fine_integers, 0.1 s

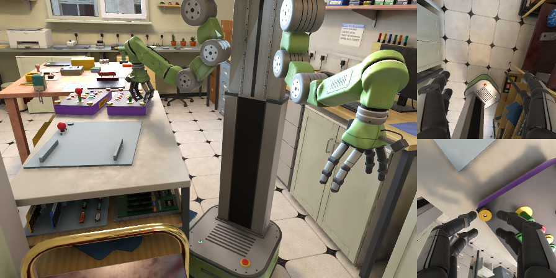R 77 -523 87, -13 -1 -99, 7 -100 0, 34, tips 18 -25 147, 18 26 146, -18 25 146, -18 -24 146. L 416 462 138, 0 0 -100, 79 -62 0, 126, tips 18 74 147, 18 -74 147, -18 -74 147, -18 74 147. Base. Camera 1109 442 494, -80 -45 -41, -50 86 3
7700,-52281,8695,31324,1080,-1992,3437,1829,-2458,14674,1842,2579,14630,-1842,2506,14634,-1842,-2448,14615,41646,46206,13828,28238,13760,-21,12610,1842,7400,14657,1842,-7406,14655,-1842,-7405,14655,-1842,7408,14654,0,0,0

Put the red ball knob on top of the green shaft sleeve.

11578,-53462,9088,31238,3631,-1746,783,1844,-1621,14426,1842,1517,14326,-1842,1442,14330,-1842,-1383,14312,41658,46212,13830,28233,13757,-32,12610,1842,7400,14657,1842,-7406,14655,-1842,-7405,14655,-1842,7408,14654,1,-8,-3
